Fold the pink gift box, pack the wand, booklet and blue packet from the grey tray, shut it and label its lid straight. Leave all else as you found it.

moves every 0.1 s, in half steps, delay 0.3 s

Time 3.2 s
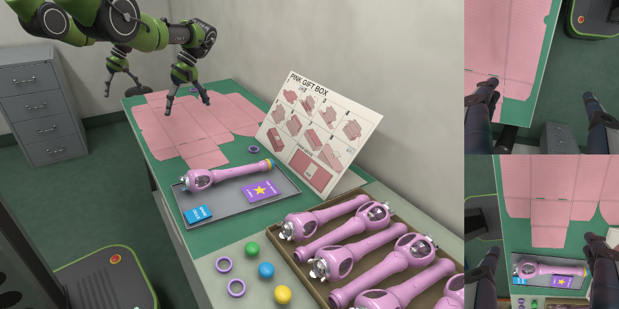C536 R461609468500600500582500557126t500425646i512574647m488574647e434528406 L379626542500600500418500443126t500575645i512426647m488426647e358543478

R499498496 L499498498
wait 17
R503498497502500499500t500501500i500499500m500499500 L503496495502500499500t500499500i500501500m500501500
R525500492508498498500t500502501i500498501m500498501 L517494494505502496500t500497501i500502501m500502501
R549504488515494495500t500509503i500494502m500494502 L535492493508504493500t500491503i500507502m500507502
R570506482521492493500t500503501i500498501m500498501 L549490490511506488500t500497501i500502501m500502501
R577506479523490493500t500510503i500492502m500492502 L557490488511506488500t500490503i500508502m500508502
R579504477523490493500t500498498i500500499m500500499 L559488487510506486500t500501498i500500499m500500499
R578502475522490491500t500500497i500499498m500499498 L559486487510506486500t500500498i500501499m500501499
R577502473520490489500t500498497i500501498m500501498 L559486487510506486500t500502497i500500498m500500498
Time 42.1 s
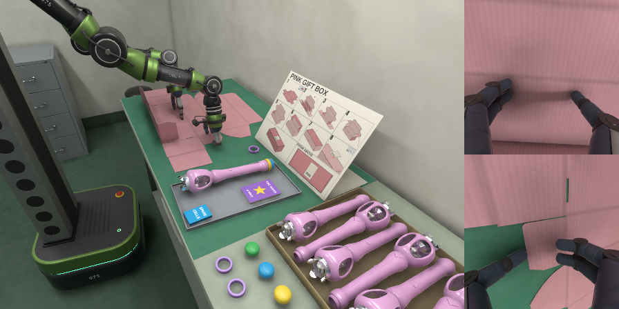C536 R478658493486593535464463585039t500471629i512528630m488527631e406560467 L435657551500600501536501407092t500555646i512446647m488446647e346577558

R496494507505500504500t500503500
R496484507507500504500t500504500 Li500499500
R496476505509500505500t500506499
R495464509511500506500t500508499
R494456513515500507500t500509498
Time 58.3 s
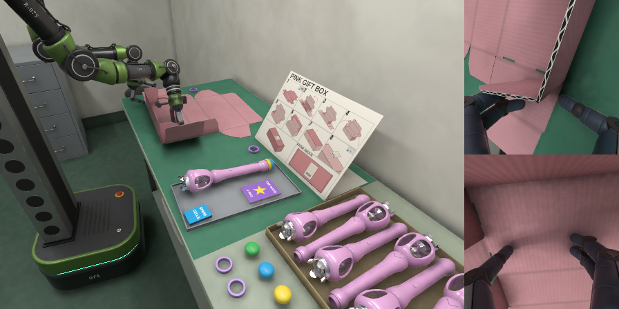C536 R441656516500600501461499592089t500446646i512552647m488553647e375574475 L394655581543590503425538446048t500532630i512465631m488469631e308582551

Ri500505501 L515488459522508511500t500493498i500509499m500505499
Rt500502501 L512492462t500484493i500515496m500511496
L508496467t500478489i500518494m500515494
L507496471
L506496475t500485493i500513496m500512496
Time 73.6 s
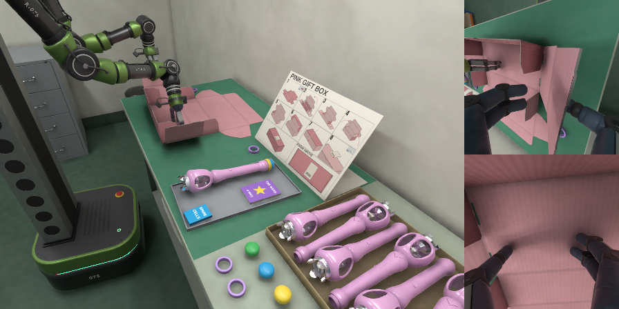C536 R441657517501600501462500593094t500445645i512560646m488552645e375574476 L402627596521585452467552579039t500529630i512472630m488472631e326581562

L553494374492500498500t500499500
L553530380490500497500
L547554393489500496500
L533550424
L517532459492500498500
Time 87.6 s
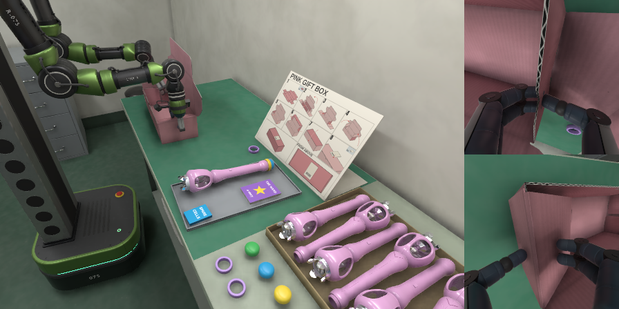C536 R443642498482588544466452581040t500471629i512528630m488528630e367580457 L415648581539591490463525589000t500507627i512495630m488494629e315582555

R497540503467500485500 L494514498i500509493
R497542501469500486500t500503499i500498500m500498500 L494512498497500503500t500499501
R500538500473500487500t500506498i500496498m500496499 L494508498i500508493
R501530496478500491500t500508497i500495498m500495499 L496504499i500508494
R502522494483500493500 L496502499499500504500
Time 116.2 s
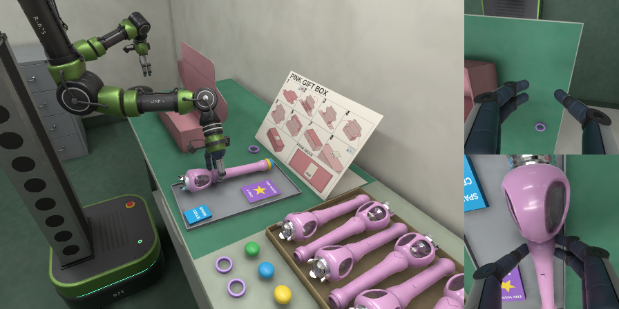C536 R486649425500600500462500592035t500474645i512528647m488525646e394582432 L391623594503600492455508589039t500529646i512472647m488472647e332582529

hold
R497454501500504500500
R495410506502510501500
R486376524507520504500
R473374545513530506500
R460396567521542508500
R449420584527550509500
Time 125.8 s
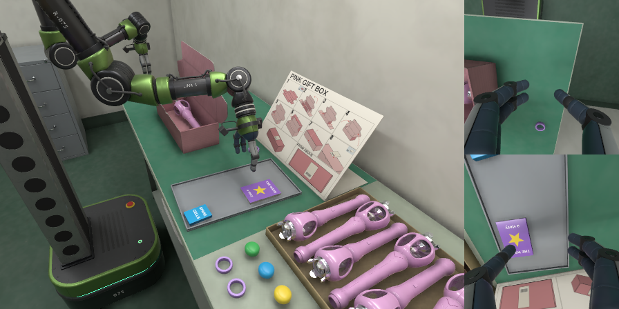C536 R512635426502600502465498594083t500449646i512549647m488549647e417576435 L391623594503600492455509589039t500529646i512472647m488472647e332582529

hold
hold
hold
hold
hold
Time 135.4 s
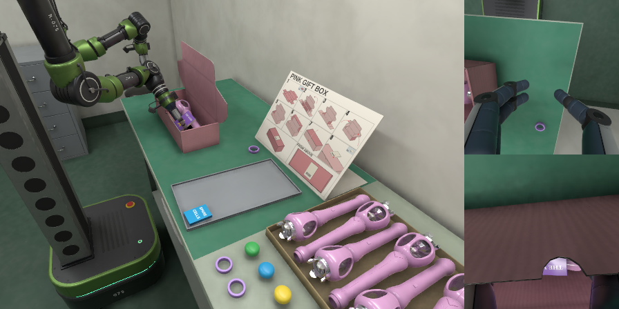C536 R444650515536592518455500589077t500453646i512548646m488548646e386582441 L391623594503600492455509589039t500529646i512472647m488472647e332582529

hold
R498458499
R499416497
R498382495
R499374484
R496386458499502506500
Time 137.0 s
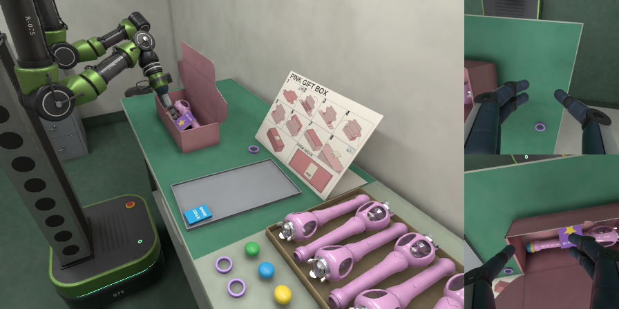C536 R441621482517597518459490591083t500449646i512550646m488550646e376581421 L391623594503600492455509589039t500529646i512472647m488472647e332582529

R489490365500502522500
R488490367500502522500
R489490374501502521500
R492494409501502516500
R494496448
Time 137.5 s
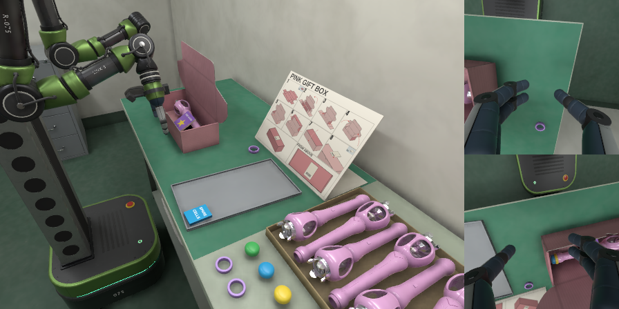C536 R439619456501598519463483591083t500449646i512550646m488550646e361579417 L391623594503600492455509589039t500529646i512472647m488472647e332582529

hold
hold
R499500497498500499500
hold
R512504481496498498500t500502500i500498500m500498500
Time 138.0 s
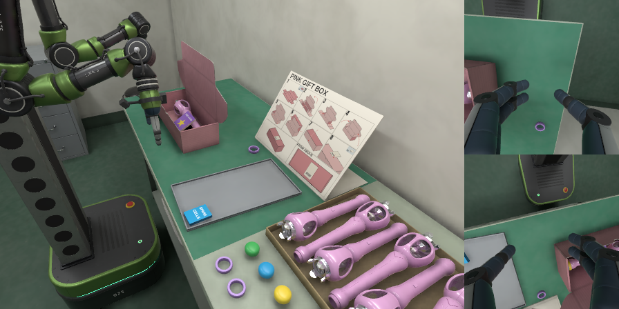C536 R437618442492598520466478591083t500449646i512550646m488550646e355578423 L391623594503600492455508589039t500529646i512472647m488472647e332582529

R535512448495496497500t500504500i500497500m500497500
R557518417491494496500t500501500i500499500m500499500
R569522396489492495500t500503500i500497500m500497500
R575524390487492494500t500503500i500496500m500496500
R574524387486492493500i500498500m500498500
R575524385486492493500t500504500i500497500m500497500
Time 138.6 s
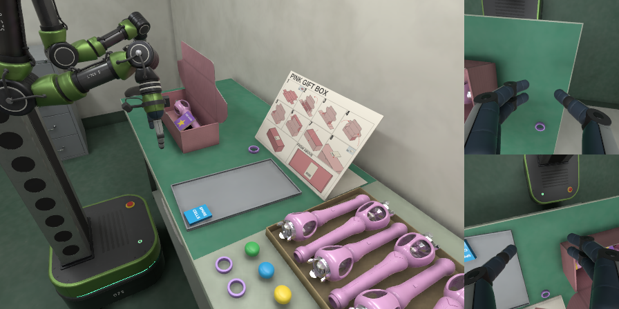C536 R442619436493598517464481591079t500452646i512548646m488548646e356578426 L391623594503600492455509589039t500529646i512472647m488472647e332582529

R575524385486492493500t500501500i500499500m500499500
R576526388486492493500t500503500i500497500m500497500
R573532389486492493500t500503500i500497500m500496500
R569546393487492494500t500505500i500495500m500495500
R560566402489494495500i500495500m500495500
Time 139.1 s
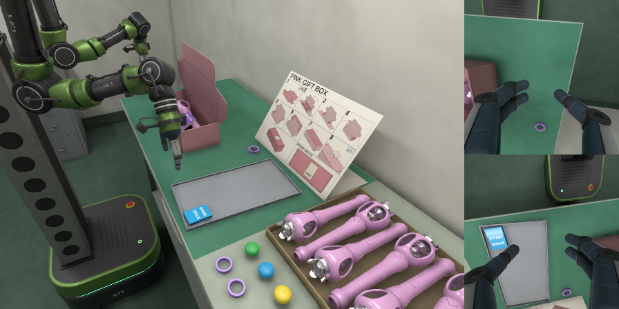C536 R457624413496599509458490590072t500456646i512544646m488545646e367581433 L391623594503600492455509589039t500529646i512472647m488472647e332582529

R544566424t500503500i500497500m500497500
R525546454i500498500m500498500
Rt500504500i500498500m500498500
Rt500501500i500499500m500499500
Rt500499500
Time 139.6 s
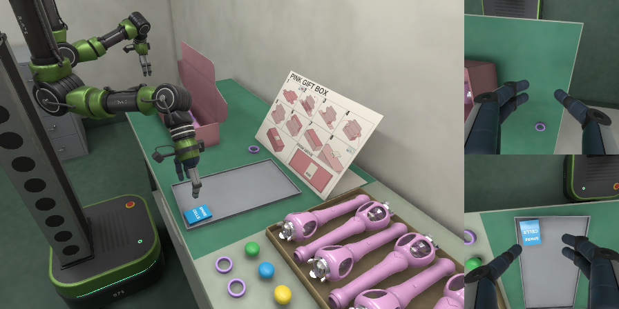C536 R470634393498600502454497589062t500460646i512539646m488539646e380582432 L391623594503600492455508589039t500529646i512472647m488472647e332582529

hold
Rt500499500
hold
hold
hold
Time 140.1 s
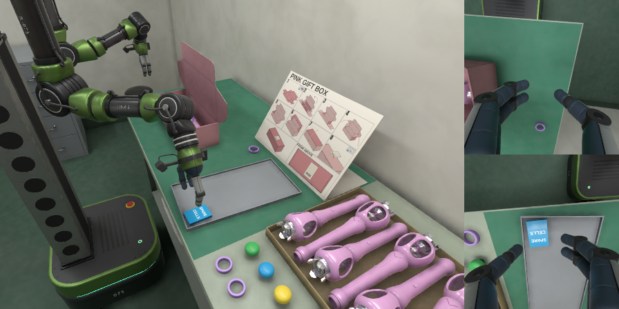C536 R471637390499600501453499589060t500461646i512538646m488538646e382582431 L391623594503600492455508589039t500529646i512472647m488472647e332582529

hold
R502528501
R504556502
R504578502499500497500
R504580502
R499568502
R499554502
R496534504
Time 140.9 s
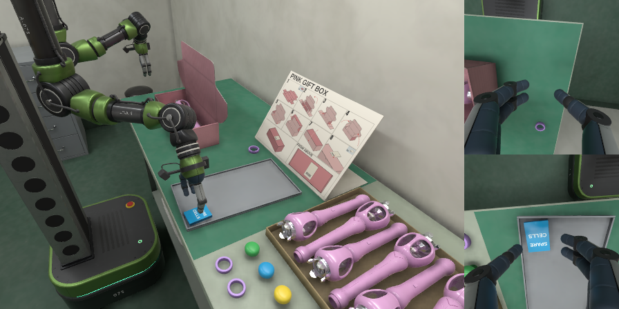C536 R472646390499600501454499589060t500461646i512538646m488538646e382582431 L391623594503600492455508589039t500529646i512472647m488472647e332582529

R494520508
R492510512
R488510514
hold
R492508507t500503500
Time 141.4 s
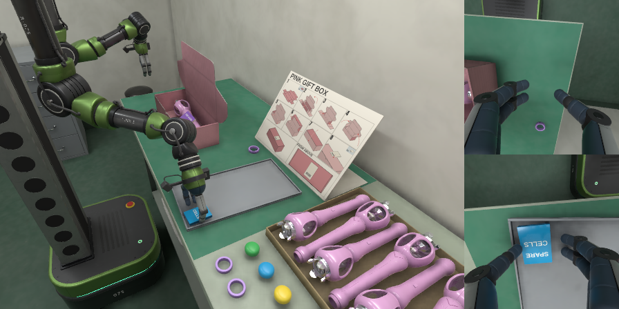C536 R472654391500600500453500589061t500460645i512538646m488538646e383582431 L391623594503600492455508589039t500529646i512472647m488472647e332582529

R497510501t500505500
R500512496t500507500
R500514496
R497514496t500502500i500496500m500496500
Rt500497500i500488500m500488500
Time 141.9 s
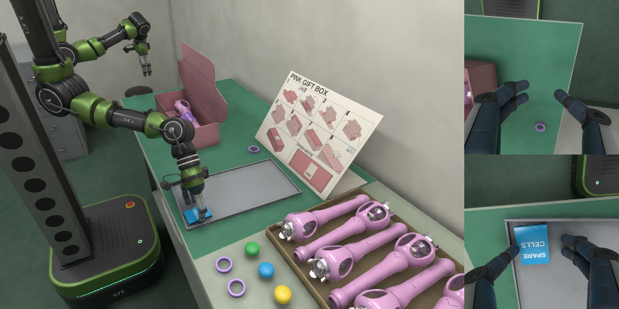C536 R472655392501600499453501588064t500457645i512538646m488538646e382582431 L391623594503600492455508589039t500529646i512472647m488472647e332582529

hold
Ri500488500m500488500
R500510496500500500500i500488500m500489500
Rt500505500i500498500m500499500
Rt500507500i500496500m500500499
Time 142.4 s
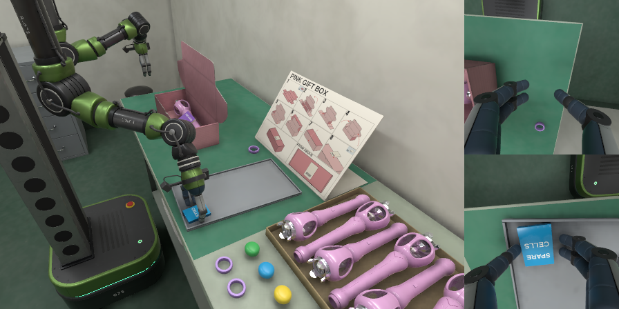C536 R472656392500600501453499588058t500459645i512535647m488533647e383582431 L391623594504600492455509589039t500529646i512472647m488472647e332582529

Rt500507500i500495499m500501499
hold
hold
hold
R496506498
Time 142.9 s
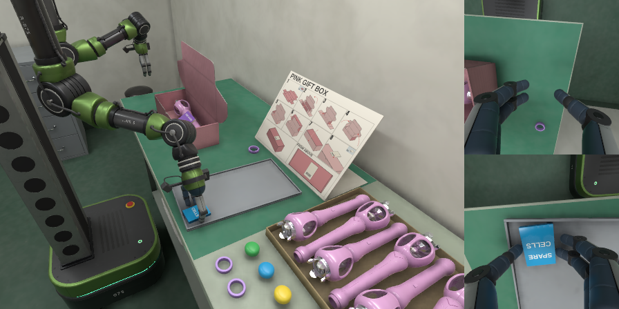C536 R472656392500600501453499588054t500462645i512538647m488529646e383582431 L391623594503600492455509589039t500529646i512472647m488472647e332582529

R496502498
hold
Rt500504500i500495500m500499500
Rt500505500i500496500m500498500
hold
Ri500498500m500497500
Rt500505499
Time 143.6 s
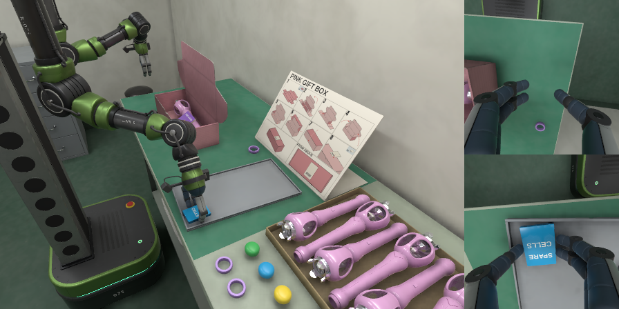C536 R472656391500600500453500588049t500463645i512530646m488529646e383582431 L391623594503600492455508589039t500529646i512472647m488472647e332582529

Rm500497500
Ri500499500
R497498501m500497500
R497494501
R497488501
R497480501
R498468499t500504500i500498500m500495499
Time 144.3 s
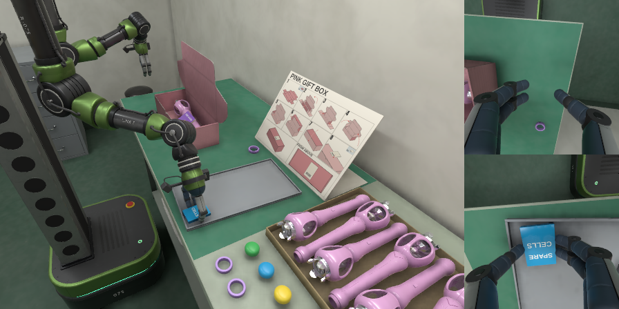C536 R472656392500600501453499588047t500465645i512529646m488529646e383582431 L391623594503600492455508589039t500529646i512472647m488472647e332582529

R498454499
R497428501
R496400504
R490384524502498501500
R481386551504496500500
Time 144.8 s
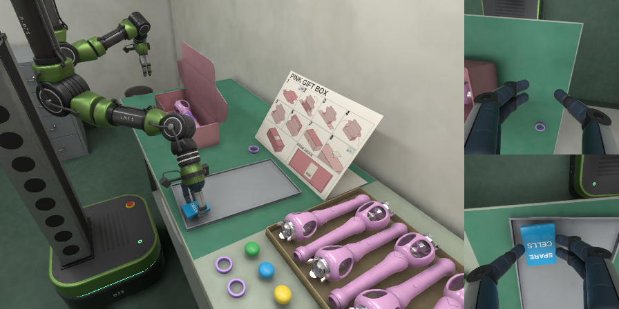C536 R472650392500600501453499588047t500465645i512529646m488529646e382582431 L391623594503600492455508589039t500529646i512472647m488472647e332582529

R473412582507496499500
R465446607509494500500
R460478625509494500500
R458496633509496500500
R461502637509498500500
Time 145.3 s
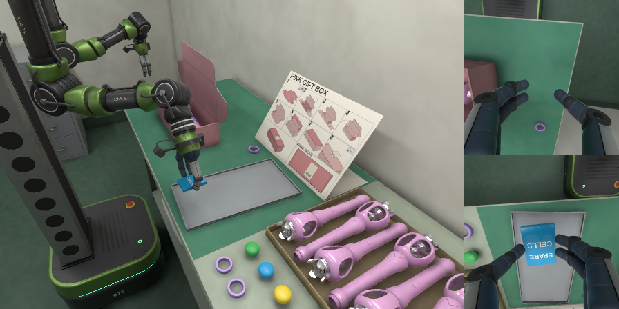C536 R469630400501600503452498588047t500465645i512529646m488529646e377582432 L391623594503600492455508589039t500529646i512472647m488472647e332582529

R463502638
R466500640503500499500
R468498641500500500500
R470494641497502501500
R472492642497504501500
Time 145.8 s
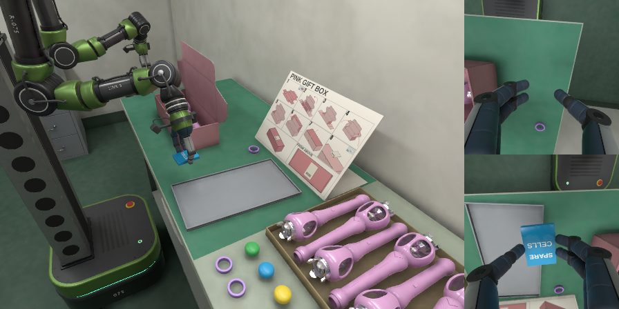C536 R462628427501600507450494586047t500465645i512529646m488529646e368581430 L391623594503600492455508589039t500529646i512472647m488472647e332582529

R472492642497504501500
R472492642497504501500
R474492643496504500500
R474492643495504502500
R472492642498502499500
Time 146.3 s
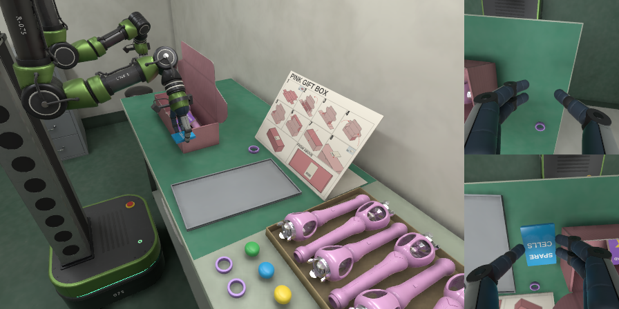C536 R457627455501600504452497587046t500465645i512529646m488529646e372581426 L391623594503600492455508589039t500529646i512472647m488472647e332582529

R473490641503496495500
R475492617506492492500
R482494576
hold
hold
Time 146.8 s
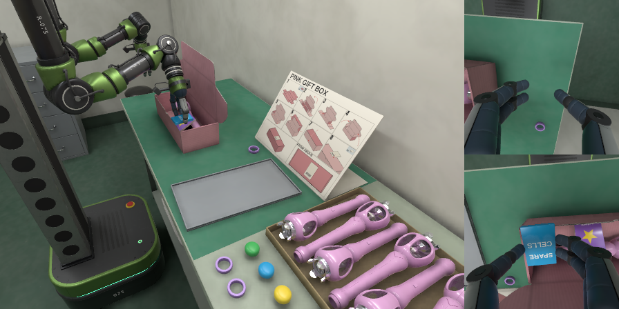C536 R452625484503600502452500588046t500465645i512529646m488529646e384582433 L391623594503600492455508589039t500529646i512472647m488472647e332582529

hold
hold
R510536503498506504500
R519570507494510508500
R521602508493510510500
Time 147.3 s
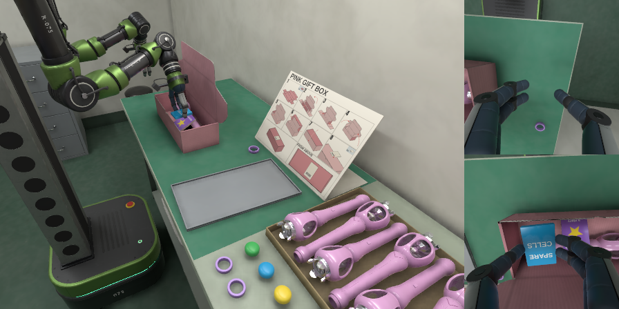C536 R450625491505600504450499587046t500465645i512529646m488529646e386582436 L391623594503600492455508589039t500529646i512472647m488472647e332582529

R515610505495508506500
R506610501
R501602498
R499586497
R498568499t500503500m500496499
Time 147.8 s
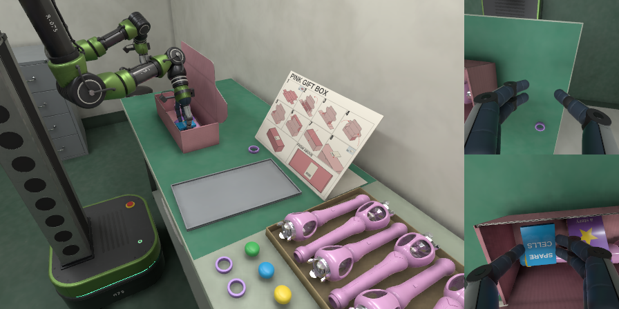C536 R453641492500600500455500589046t500465645i512529646m488529646e390582440 L391623594503600492455509589039t500529646i512472647m488472647e332582529

R498542499t500501500i500499500m500499500
Rt500499500i500501500m500501500
Rt500498500i500503500m500503500
Rt500497500i500504500m500504500
Rt500496500i500505500m500504500
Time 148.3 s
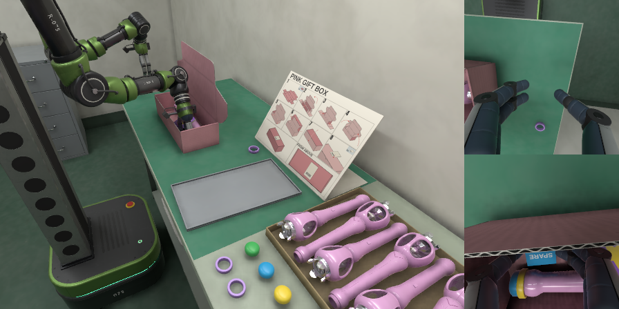C536 R453656492500600500455500589047t500465645i512529647m488529647e392581442 L391623594503600492455508589039t500529646i512472647m488472647e332582529

Rt500497500i500506500m500506500
Rt500499500
hold
Rt500501500
hold
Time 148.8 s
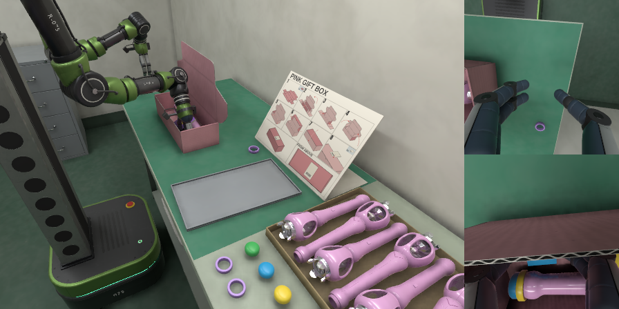C536 R453656492500600500455500589057t500461645i512535647m488535647e392581442 L391623594503600492455509589039t500529646i512472647m488472647e332582529

hold
R498460499t500501500i500499500m500499500 L510490485502508496500
R498420499t500504500i500497500m500497500 L523480471505516494500
R498386499t500505500i500495500m500495500 L534472459508524493500
R500376496t500505500i500495500m500495500 L537470453508526493500
R502376487501494498500t500505500i500495500m500495500 L537470453508526493500
R505380476502488496500t500505500i500495500m500495500 L537472453509526491500
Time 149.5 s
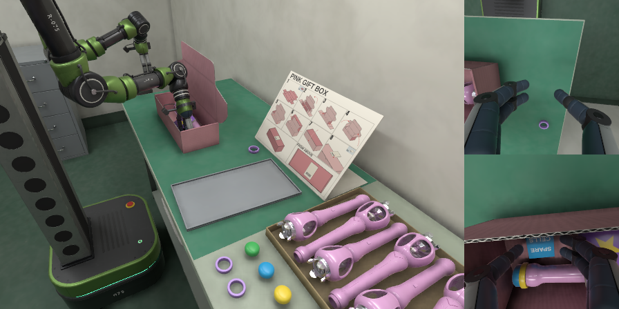C536 R453649492501600501455500589055t500463645i512536647m488536647e391581441 L393621592505600493460508591039t500529646i512472647m488472647e331582528

R513392451504478493500t500502500i500499500m500499500 L537470456507526490500
R522406428505470489500t500505499i500496499m500496499 L537470456507526490500
R528418407508462488500t500502500i500499500m500499500 L536470455505526489500
R531426397509456487500t500504499i500496499m500496499 L537470453507526490500
R533430393512454486500t500501500i500499500m500499500 L537470453505526489500
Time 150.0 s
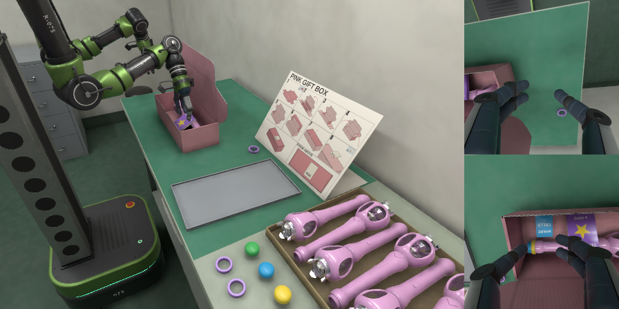C536 R455625488503600502449499586043t500469645i512530647m488530647e388582438 L401615583509600498477504597039t500529646i512472647m488472647e327582526

R532434400512456486500t500499500 L535472457505526489500
R522452428508468488500 L524480470
R511472461
R503490486 L504496493501504498500
L501498498
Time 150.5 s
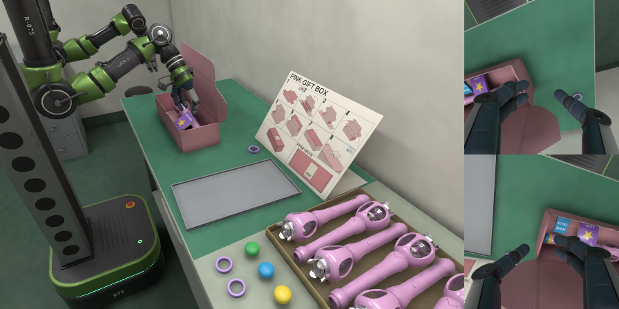C536 R461611468509599512426499567038t500472645i512527646m488527646e377582427 L409610574516599500495500600039t500529646i512472647m488472647e325582527

hold
hold
R498494499 L498494499
R498484499e498484499 L498484499e500484500
R498472499e498472499 L497472501e500472500
R498468499e496464498 L497468501e498464499
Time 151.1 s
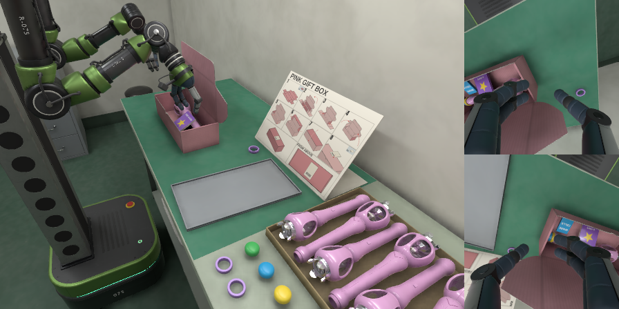C536 R463609465511598513422500563039t500471645i512527646m488527646e373582425 L410609573517599500498500600039t500529646i512472647m488472647e324582527

R498476499 L496476498
L496488498
hold
R498498499
hold
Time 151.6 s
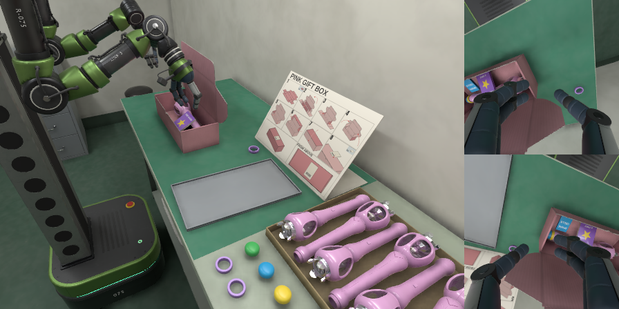C536 R462605465511598513422500563039t500471645i512527646m488527646e373577425 L410604573517599500498500600039t500529646i512472647m488472647e324577527

hold
B500497501
B500490504
L499498497 B501482506
B501483506
hold
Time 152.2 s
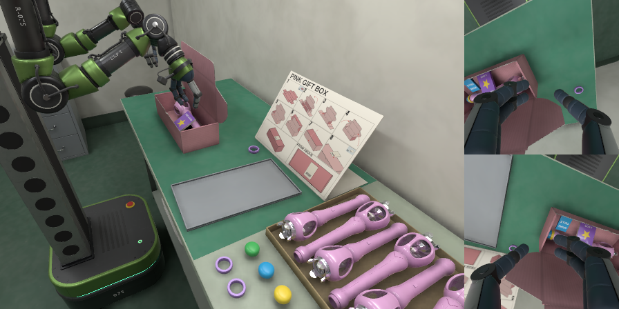C536 R463604465511599513422500563039t500471645i512527646m488527646e374577425 L410604573517599500498500600039t500529646i512472647m488472647e324577526

hold
hold
hold
hold
hold
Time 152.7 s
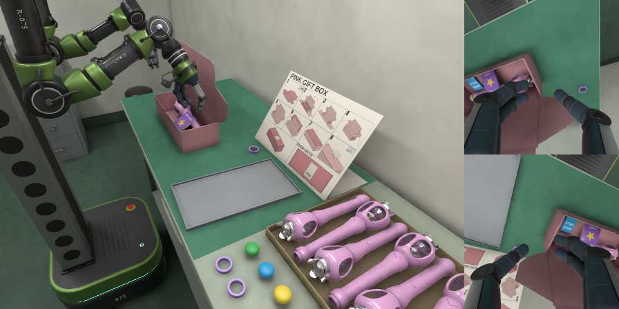C536 R466605460510598514422499562039t500471645i512527646m488527646e377577421 L412604567517599501497499600039t500529646i512472647m488472647e326577521

hold
hold
hold
hold
R517484506502480501500t500501501 L513486514498520499500t500499500i500501500m500501500
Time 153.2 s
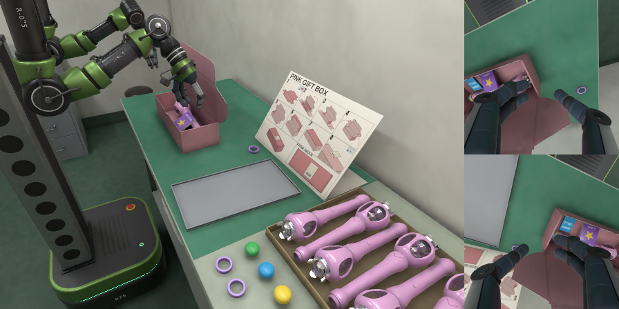C536 R465604462511599513422500562039t500471645i512527646m488527646e377577421 L411604569517599501497500600039t500529646i512472647m488472647e326577521

R537470510503458504500t500502500i500498500m500498500 L529470526496542500500
R555456515503440504500t500502500 L543458538496560500500t500495499i500504499m500504499
R562452516503434504500t500503499 L550452544496566500500t500499500i500502500m500501500
R565452518503432504500t500501500 L550452546496568500500t500496499i500504499m500504499
R565452518502432505500t500503500i500499500m500499500 L549452545496568500500t500500501i500501500m500501500
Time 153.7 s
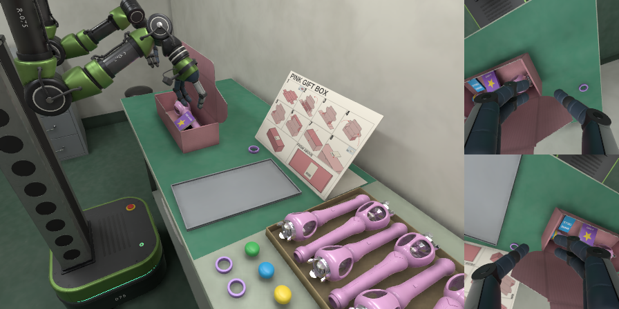C536 R467602463509598515417499555038t500472645i512527646m488527646e379577422 L413602570517599498505501600038t500528646i512473647m488473647e328577522

R567456523502432505500t500501501i500498501m500498501 L554456544495568502500t500496499i500503499m500503499
R569466529500436504500t500502500i500499500m500499500 L562468541496564503500t500500501i500500501m500500501
R566506543501450503500t500500501i500499500m500499500 L574506531497550501500i500500501
R559542551502468501500t500499500 L577544521497532501500t500502500i500499500m500499500
R540550541t500499500 L556550509t500501500
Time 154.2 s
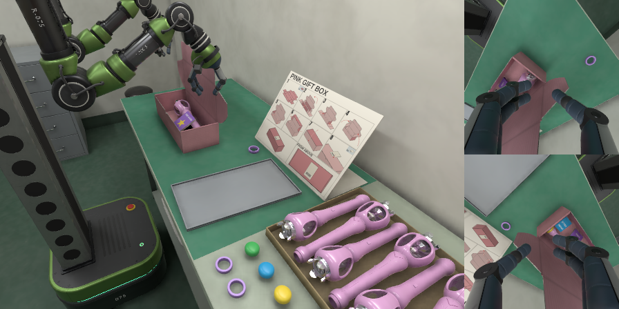C536 R480593467497598518401495512033t500475645i512525646m488525646e393577430 L423593579513598487550505587031t500525645i512476646m488476646e343577530

R519532523501494498500 L530532502
hold
hold
L497500496501500498500
hold
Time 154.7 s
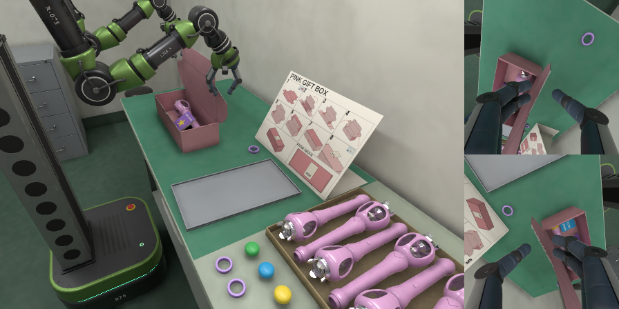C536 R491598474491598516401493488032t500474646i512524646m488524646e404575434 L436598583507598482568508573032t500525646i512476646m488476646e353575536

L500500500
R500512500t500502499i500499500m500499500 L500512500t500497499i500501500m500501500
R501534498502500501500t500507498i500495499m500495499 L501534498t500493498i500504499m500504499
R501556498t500501500i500499500m500499500 L502554496t500498500i500501500m500501500
R499564497t500509497i500493498m500493498 L502564496t500491497i500507498m500507498
